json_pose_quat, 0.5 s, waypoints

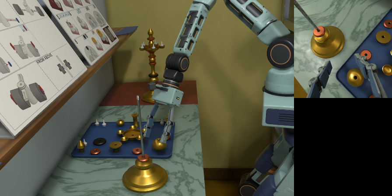R 465 234 96, 21 47 -86, 92 -39 1, 68. Base. Camera 110 1185 630, 34 -87 -36, -94 -34 -7
{"arm": {"position": [0.465, 0.234, 0.096], "rotation": [0.143, -0.802, -0.535, -0.224], "gripper": 0.068}, "base": [0.000, 0.000, 0.000]}

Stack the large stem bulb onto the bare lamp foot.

{"arm": {"position": [0.467, 0.183, 0.086], "rotation": [0.138, -0.809, -0.526, -0.224], "gripper": 0.071}}
